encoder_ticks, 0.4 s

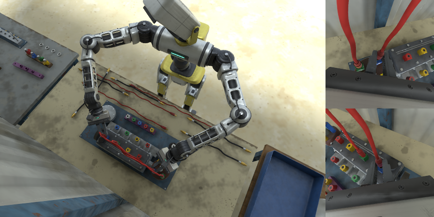R joints 90 52 -104 87 101 -27 -14, 607 -202 156, 57 49 -66, 65 -76 -1, 14. L joints 91 37 -105 79 83 -28 14, 653 129 168, 62 -42 -66, -57 -82 0, 14. Torso joints 470. Base. Camera 716 200 1176, -35 -16 -92, -43 90 1
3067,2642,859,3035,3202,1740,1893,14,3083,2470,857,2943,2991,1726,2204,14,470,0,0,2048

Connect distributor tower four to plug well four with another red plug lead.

3037,2630,864,3012,3210,1751,1872,0,3057,2457,856,2917,2999,1737,2186,0,470,0,0,2048
